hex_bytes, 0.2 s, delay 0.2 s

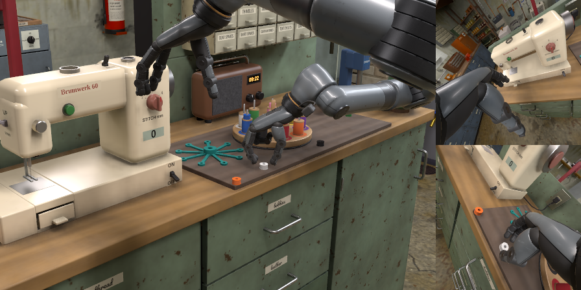R 117 498 1296, -3 100 1, -97 -3 23, 29, tips 16 24 123, 26 70 124, 6 70 124, -13 40 66. L -62 242 964, 0 100 0, 95 0 -31, 96, tips 17 13 122, 29 -106 123, 6 -107 125, -18 -107 121. Camera 538, 0 34 94, 100 -1 0

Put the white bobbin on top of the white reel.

7FD7FF80C800800800D9880080080080A81980180081C802800800800800800800800800800000800800800800800800800800800800800800
